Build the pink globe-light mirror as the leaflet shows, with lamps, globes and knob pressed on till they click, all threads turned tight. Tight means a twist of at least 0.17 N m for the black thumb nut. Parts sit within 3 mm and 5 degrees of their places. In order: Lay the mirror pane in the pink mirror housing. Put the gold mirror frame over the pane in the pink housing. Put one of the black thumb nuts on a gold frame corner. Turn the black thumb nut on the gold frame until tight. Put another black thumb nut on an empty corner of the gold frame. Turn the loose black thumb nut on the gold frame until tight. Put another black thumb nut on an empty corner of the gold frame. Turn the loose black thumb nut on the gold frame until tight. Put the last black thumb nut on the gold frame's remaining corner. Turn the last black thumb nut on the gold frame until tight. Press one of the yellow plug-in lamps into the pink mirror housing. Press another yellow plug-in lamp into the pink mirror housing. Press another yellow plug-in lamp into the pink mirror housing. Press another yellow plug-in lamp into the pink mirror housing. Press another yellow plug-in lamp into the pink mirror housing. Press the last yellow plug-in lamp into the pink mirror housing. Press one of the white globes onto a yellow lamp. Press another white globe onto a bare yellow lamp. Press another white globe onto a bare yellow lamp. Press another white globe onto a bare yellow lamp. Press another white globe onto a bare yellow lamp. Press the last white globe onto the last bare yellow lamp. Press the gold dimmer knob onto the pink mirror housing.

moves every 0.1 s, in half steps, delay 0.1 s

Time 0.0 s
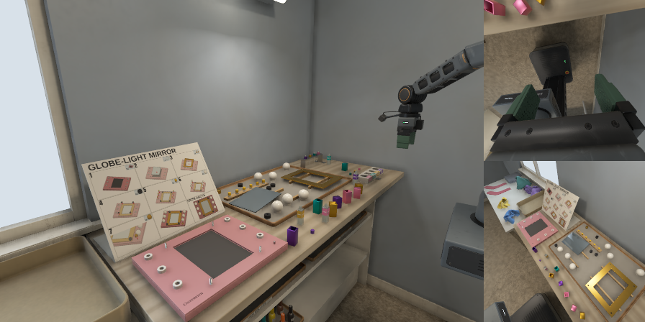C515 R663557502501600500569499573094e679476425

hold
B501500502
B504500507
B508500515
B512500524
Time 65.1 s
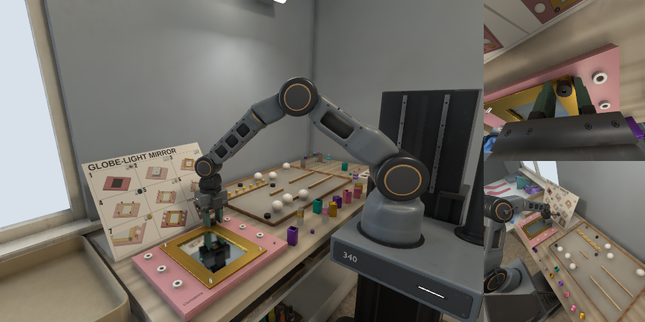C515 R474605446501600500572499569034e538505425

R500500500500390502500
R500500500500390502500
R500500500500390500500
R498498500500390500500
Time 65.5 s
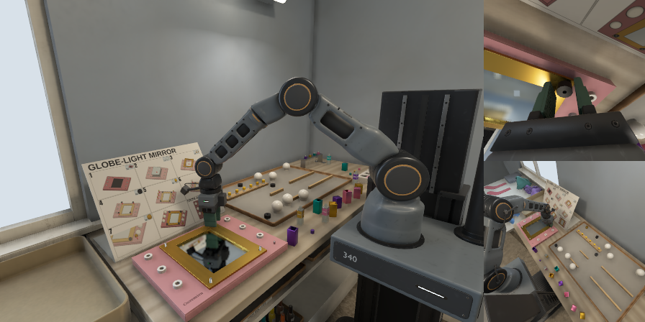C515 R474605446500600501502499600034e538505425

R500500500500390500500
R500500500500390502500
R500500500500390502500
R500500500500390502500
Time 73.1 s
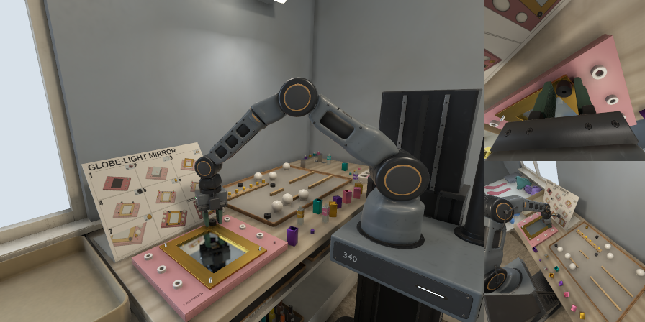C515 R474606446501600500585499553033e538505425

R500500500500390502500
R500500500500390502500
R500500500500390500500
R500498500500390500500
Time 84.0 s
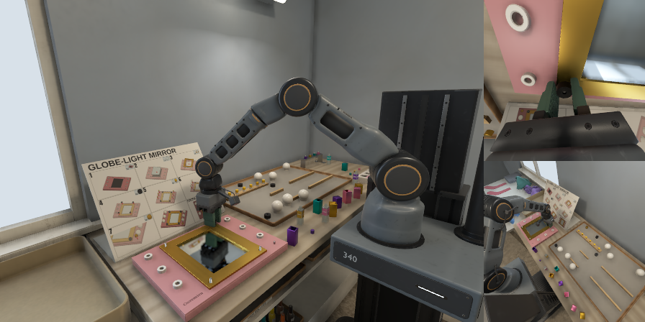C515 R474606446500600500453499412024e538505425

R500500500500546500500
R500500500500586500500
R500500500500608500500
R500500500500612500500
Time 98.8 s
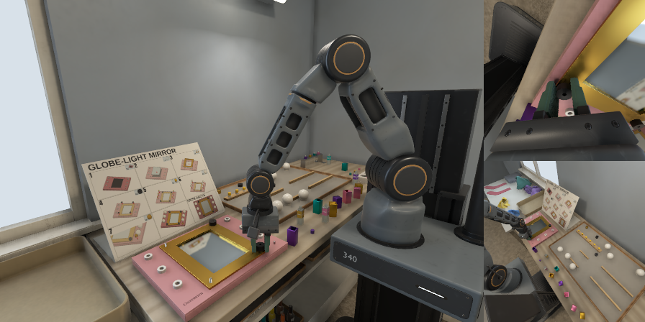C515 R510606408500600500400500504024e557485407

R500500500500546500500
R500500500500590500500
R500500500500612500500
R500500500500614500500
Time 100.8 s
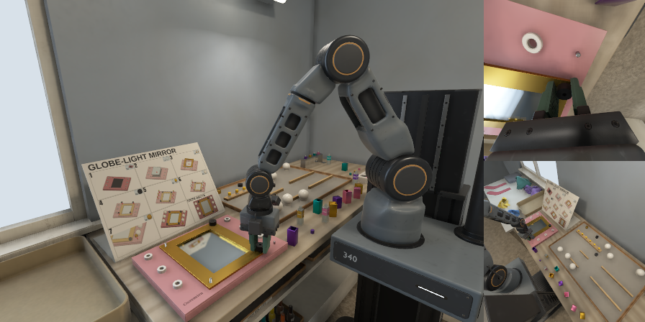C515 R510606408500600499584499445024e557486407

R498500498500614500500
R498500498500606500500
R498500498500568500500
R498500498500528500500
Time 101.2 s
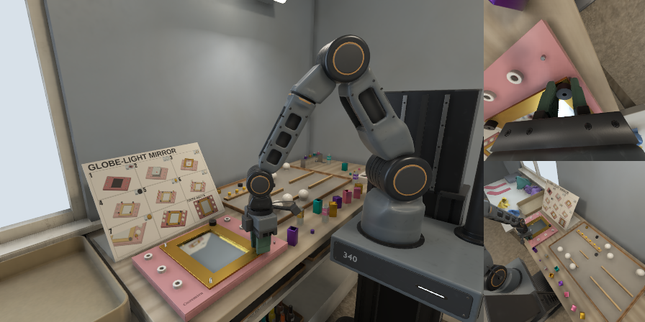C515 R510606408500600500529500404024e557486407

hold
hold
R498500498500498500510
hold
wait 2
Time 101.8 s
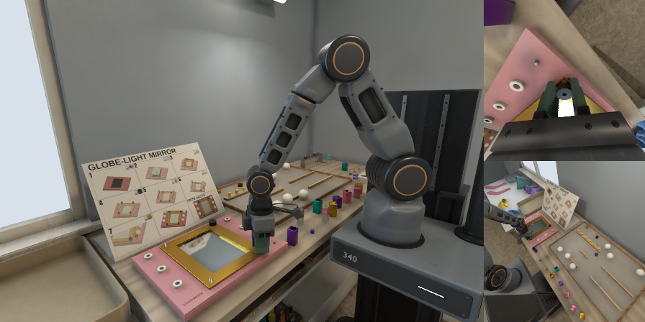C515 R510606408500600500517500401024e557485407

hold
hold
R500500500500492500500
R500500500500456500500
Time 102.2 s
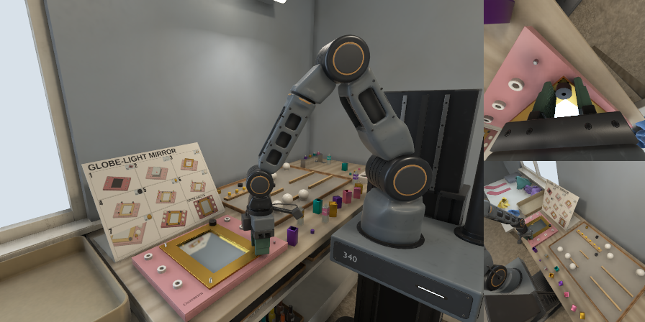C515 R510606408500600500518500402034e557486407

R500498500500416500500
R500498500500396500500
R500498500500392500500
R500500500500390500500
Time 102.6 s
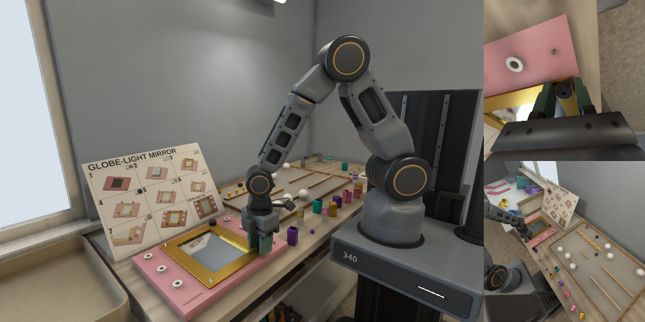C515 R510606408500600500569500428034e557486407

R500500500500390500500
R500500500500390500500
R500500500500390500500
R502500502500390500500
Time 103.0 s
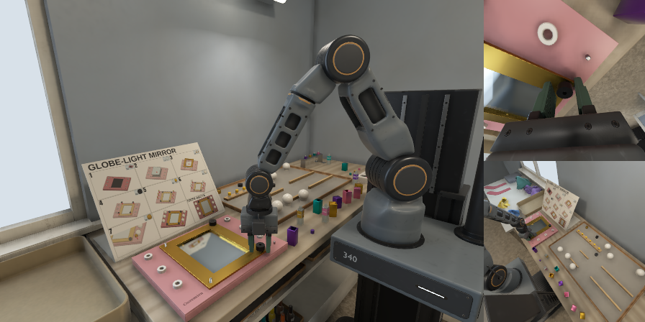C515 R510606408500600500600500508034e557486407

R502500502500390500500
R500498500500390500500
R500498500500392500500
R500500500500392500500
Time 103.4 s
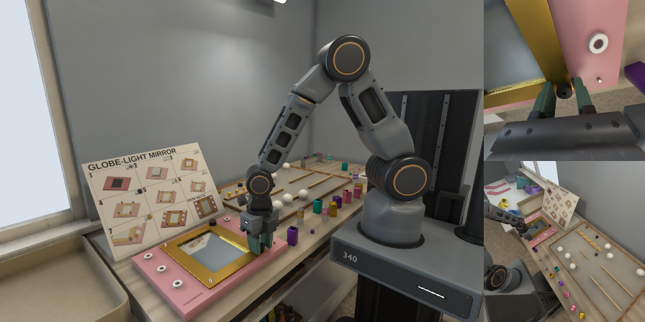C515 R510606408500600501565499576034e557485407

R500500500500390500500
R500500500500390500500
R500500500500390500500
R500500500500390500500
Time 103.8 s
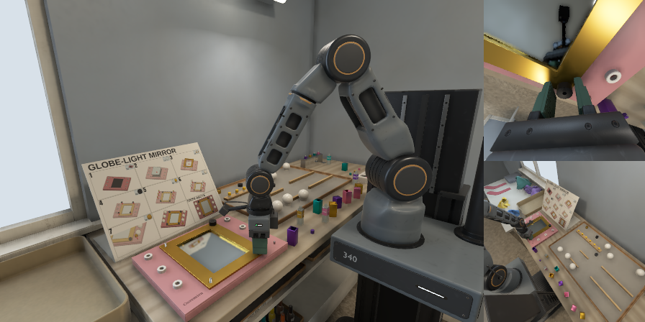C515 R510606408500600501502499600034e557485407

R498498500500390500500
R500498500500390500500
R500500500500392500500
R500500500500392500500
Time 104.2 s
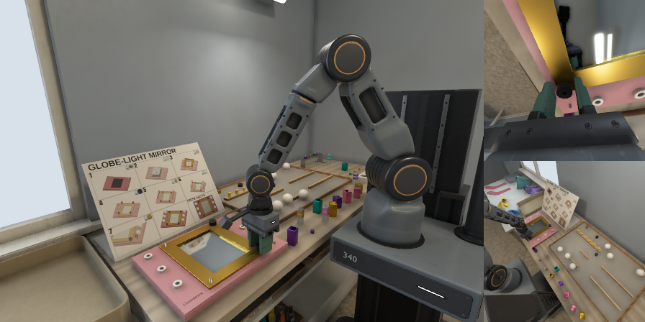C515 R510605408500600501424499565034e558485407

R500500500500390500500
R500498500500390500500
R500500500500390500500
R500500500500390502500
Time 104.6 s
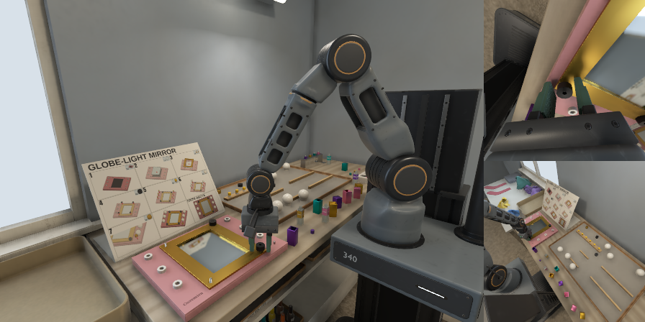C515 R510605408500600501400500502034e558485407

R500500500498390500500
R500498500500392500500
R500500500500390500500
R500500500500390502500
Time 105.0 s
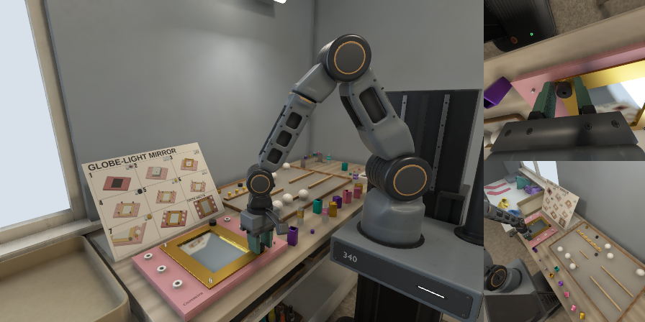C515 R510605408499600500428500431034e558485407

R500500500500398500500
R500498500500434500500
hold
R500500500
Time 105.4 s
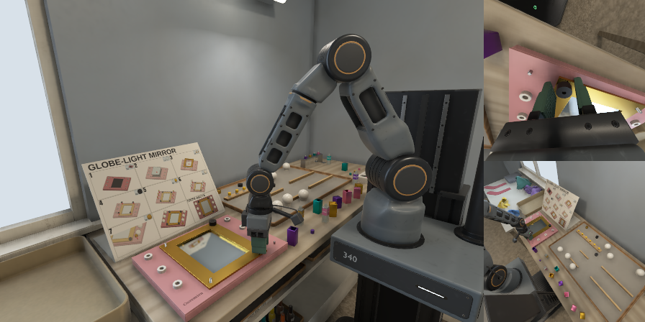C515 R510605408500600500479500402034e558485407

R500500500500500500500
hold
R500500500500500500483
hold
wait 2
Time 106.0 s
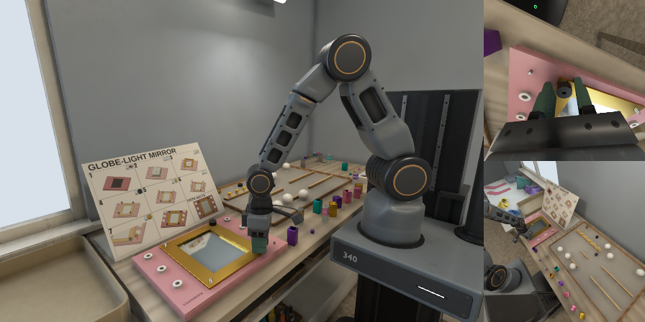C515 R510605408500600500479499402032e558485407

hold
hold
R500500498500508500500
R500500498500544500500
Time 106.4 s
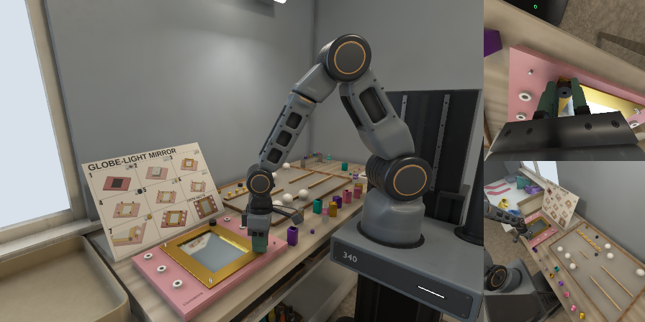C515 R510605408500600500479500402024e558485407

R500500500500584500500
R500500500500606500500
R500500500500610500500
R500500500500610500500
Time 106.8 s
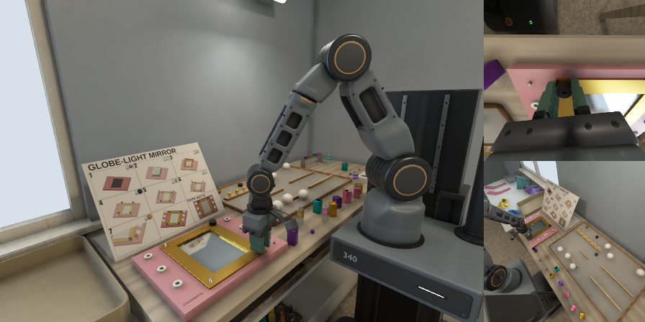C515 R510605408499600500435499424024e558485407

R500500500500610500500
R500500500500610500500
R500500500500610500500
R500500500500610498500
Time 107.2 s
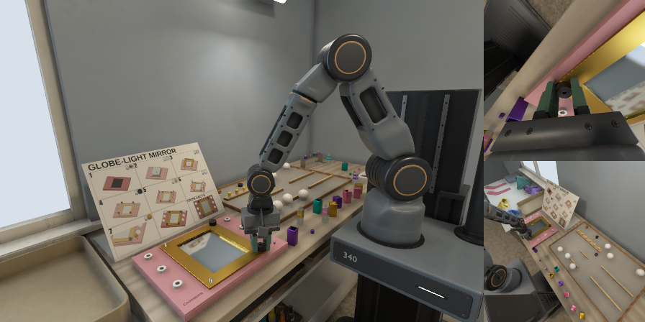C515 R510605408499600501400499502024e558485407

R500500500500610498500
R500500500500610500500
R500500500500610500500
R500500500500610500500
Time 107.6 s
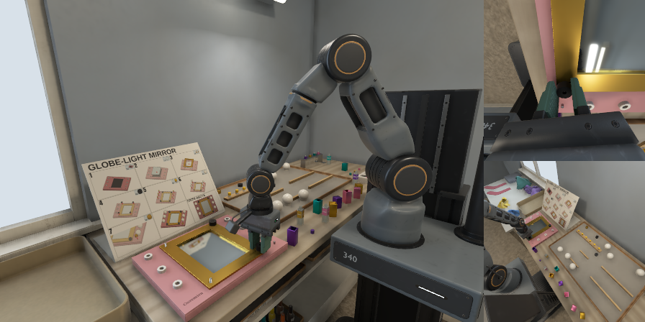C515 R510605408499600501431499572024e558485407

R500500500500610500500
R500500500500610498500
R500500500500610500500
R500500500500610500500
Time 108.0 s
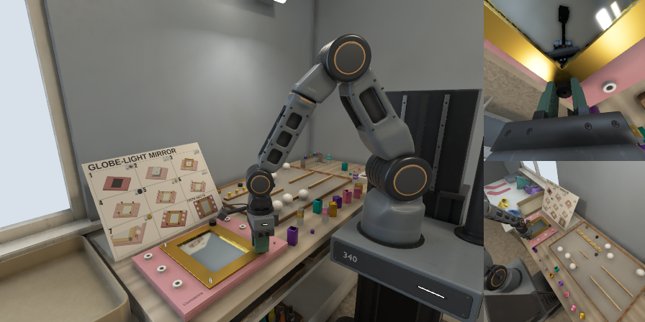C515 R510605408501600501503499600024e558485407

R500500500500610500500
R502500498500610500500
R502500498500610500500
R500500498500610500500
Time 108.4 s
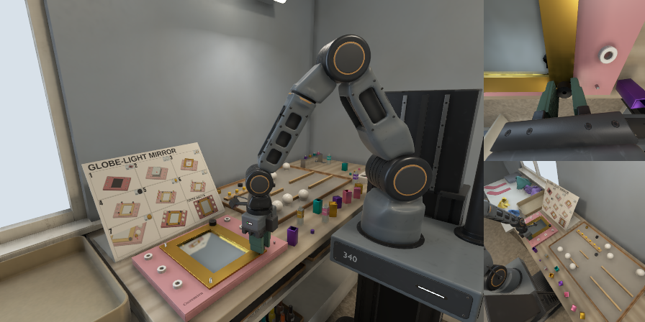C515 R510605408501600501573499569024e557485407

R500500498500610500500
R500500498500610500500
R500500498500610500500
R500500498500612500500
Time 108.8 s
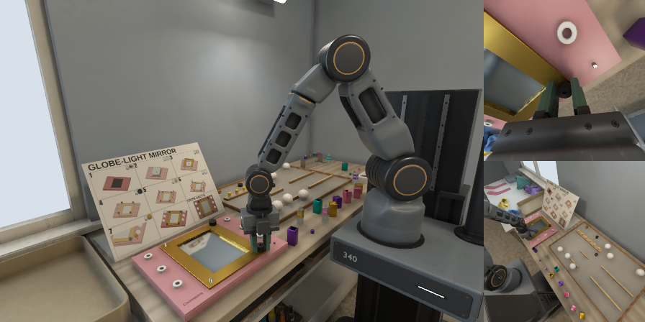C515 R510605408501600500600499497024e557485407

R500500498500612500500
R500500498500610500500
R500500498500610500500
R500500498500610500500
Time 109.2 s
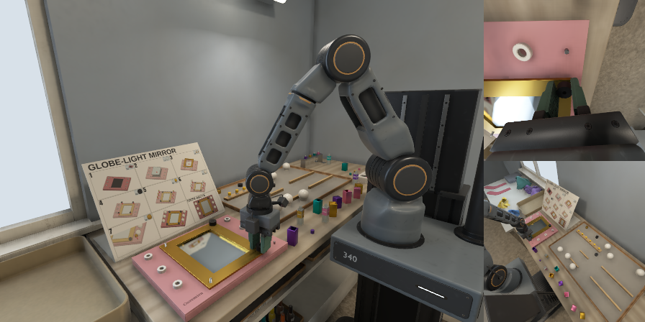C515 R510605408500600500568500427024e558485407

R500500498500602500500
R500500498500566500500
hold
hold
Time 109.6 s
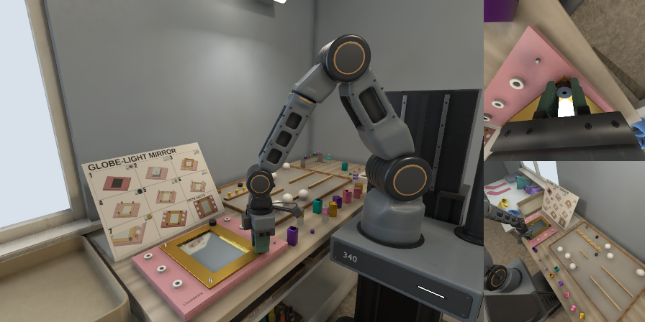C515 R510605408500600500516500401024e558485407

hold
R500500498498500500510
R500500498498500500509
hold
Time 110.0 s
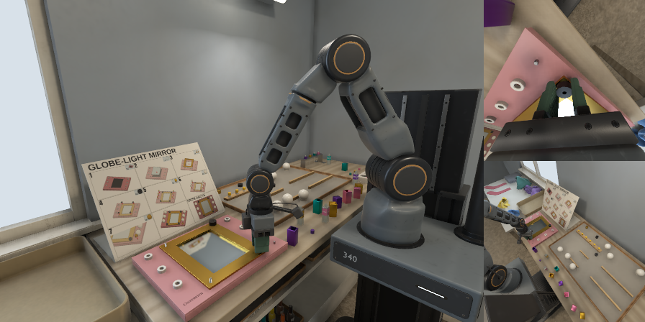C515 R510605408500600499515499401024e558485407

hold
hold
hold
R500500500500476500500
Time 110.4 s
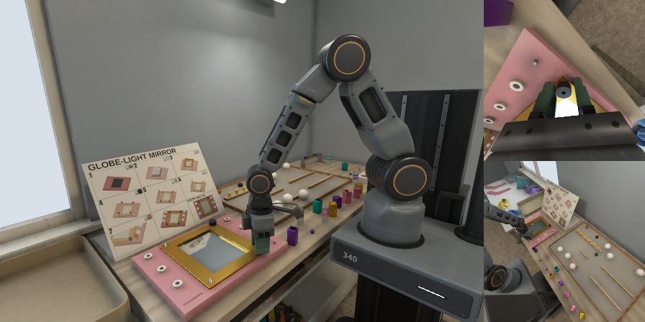C515 R510605408500600499515499401033e558485407

R500500500500434500500
R500500500500402500500
R500500500500392500500
R500500500500390500500
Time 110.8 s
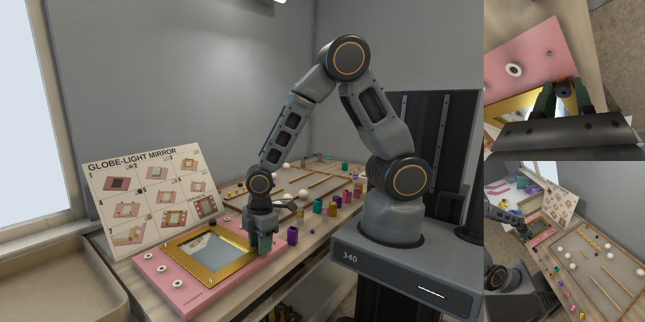C515 R510606408500600499568499427033e557485407

R500500500500390500500
R500500500500390500500
R500500500500390502500
R500500502500390502500
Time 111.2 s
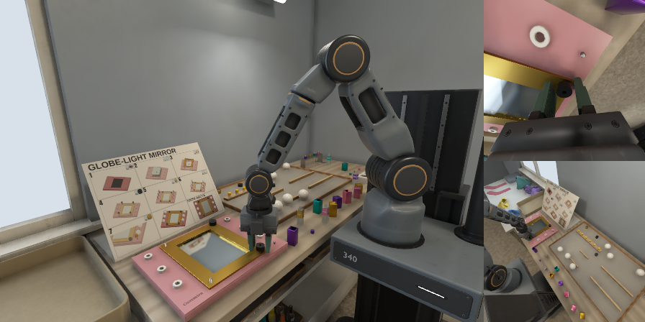C515 R510606408501600500600499496033e557485407

R502500502500390500500
R500500500500390500500
R500500500500390500500
R500498500500390500500
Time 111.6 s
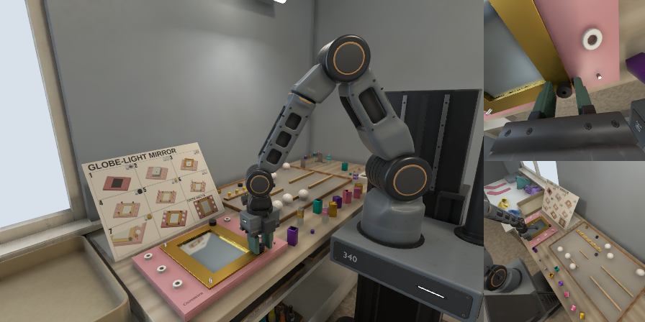C515 R510606408500600500573499569033e557485407

R500498500500390500500
R500500500500390500500
R500500500500390500500
R500500500500390500500
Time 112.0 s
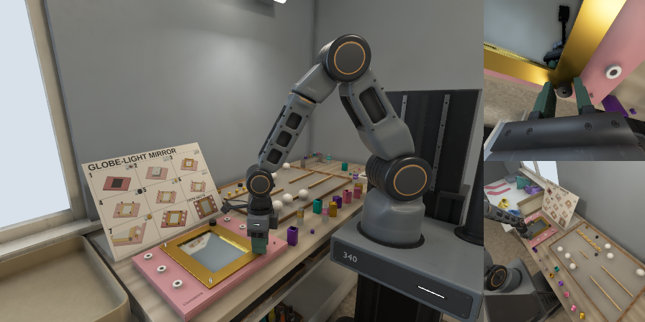C515 R510605408500600501503499600033e558485407

R500500500500390500500
R500500500500390500500
R500500500500390500500
R500500500500390500500
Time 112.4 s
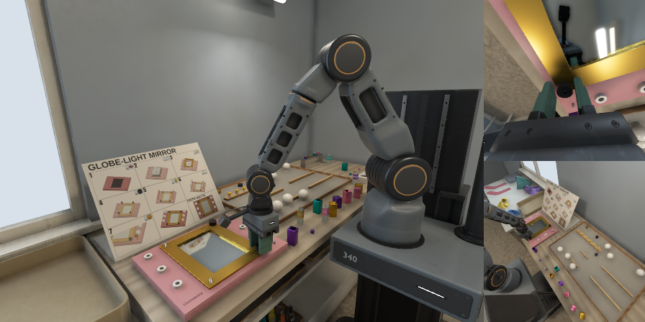C515 R510605408500600501438499579033e558485407

R500500500500390500500
R498500500500390500500
R498500500500390502500
R500500500498390502500
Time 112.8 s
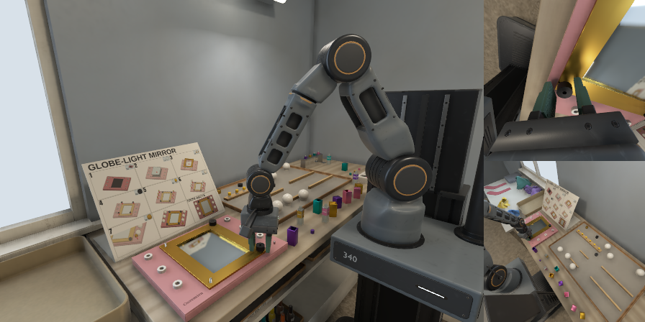C515 R510605408499600501400499502033e558485407

R500500500500390500500
R500500500500390500500
R500500500500390500500
R500500500500390500500
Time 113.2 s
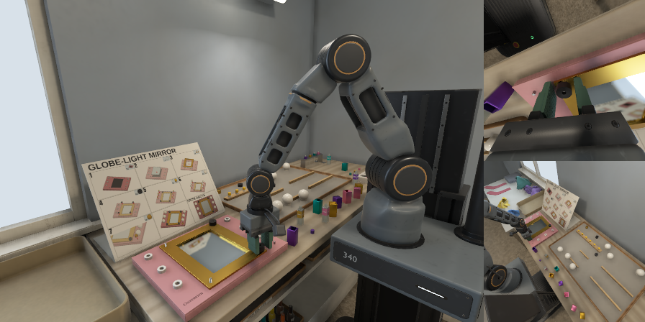C515 R510606408499600500428499430033e558485407

R500500500500390500500
R500500500500414500500
R500500500500456500500
hold
